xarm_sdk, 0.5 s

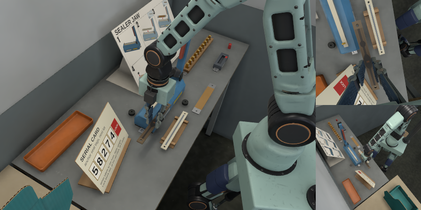R 357 -148 125, -1 -1 -100, -91 42 0, 21. Base. Camera 359 462 841, -1 -69 -72, -99 -7 8
arm.set_servo_cartesian([356.6, -148.0, 124.7, 179.9, -0.6, -114.9])
arm.set_gripper_position(128)
base.move(0.0, 0.0, 0.0)

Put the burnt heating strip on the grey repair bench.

arm.set_servo_cartesian([366.1, -34.6, 92.2, 180.1, -0.2, -114.9])
arm.set_gripper_position(68)
base.move(-0.1, 0.3, 0.0)
